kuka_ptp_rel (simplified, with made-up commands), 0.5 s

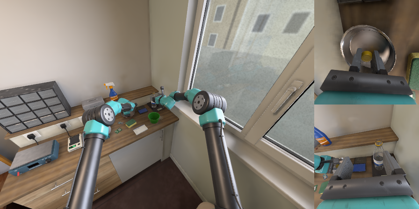R joints -2 56 68 120 24 31, 888 -65 212, 86 48 -18, 49 -87 0, 79. L joints -4 67 62 -38 33 133, 884 208 34, 40 0 -92, -89 -26 -39, 26. Camera 57 -8 735, 80 -7 -59, -9 -100 0

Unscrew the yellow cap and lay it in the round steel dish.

L: PTP_REL {A1 -0.18, A2 -0.69, A3 0.55, A4 0.07, A5 0.24, A6 0.05}
L: GRIP(39.4)
